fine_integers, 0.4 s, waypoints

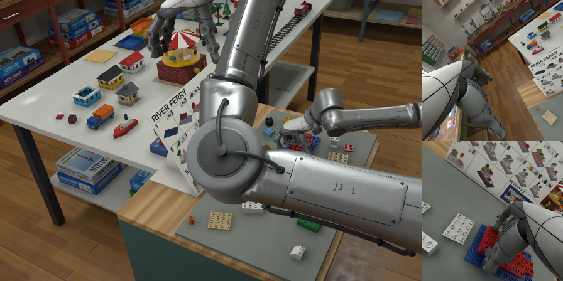R 566 -429 55, -5 1 -100, 99 -10 -5, 28, tips 15 21 122, 16 81 124, 7 49 68, -11 47 60. L 675 -5 599, 0 0 -100, -100 0 0, 104, tips 9 10 133, 25 -112 135, 6 -113 135, -11 -113 131. Base. Camera 293 661 957, 37 -71 -60, -90 -42 -6
56642,-42851,5478,-22963,-20865,482,2787,1481,2096,12227,1649,8131,12366,675,4875,6752,-1089,4666,6033,67500,-475,59855,-22217,22212,47,10370,877,990,13309,2490,-11247,13484,648,-11255,13532,-1138,-11326,13128,0,0,0

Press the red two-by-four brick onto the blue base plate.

56538,-43049,4863,-22985,-20876,552,1211,1565,3295,12023,1832,7032,12100,677,4826,6732,-1088,4674,6035,67479,-516,59865,-22214,22214,28,10370,877,990,13309,2491,-11247,13484,648,-11255,13532,-1138,-11327,13128,-4,13,6
